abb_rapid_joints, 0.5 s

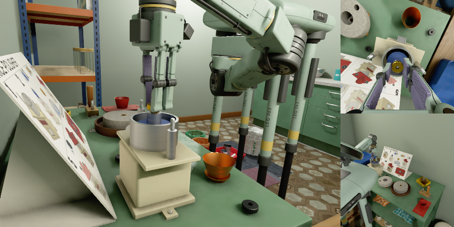R joints -65 108 71 75 76 113 159, 726 235 1048, 0 0 -100, -9 100 0, 28. Torso joints 608. Base. Camera 965 590 1135, -60 -76 -26, -79 61 5
MoveAbsJ [-64.8,107.8,70.8,75.0,76.3,112.6,158.8], vmax, fine, tool0;
g_MoveTo 27.8;
Set_torso [608.3];
Set_base [0.0,0.0,0.0];

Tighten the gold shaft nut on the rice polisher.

MoveAbsJ [-66.0,111.1,74.8,74.9,72.3,109.2,99.6], vmax, fine, tool0;
g_MoveTo 42.8;
Set_base [0.1,0.0,0.0];
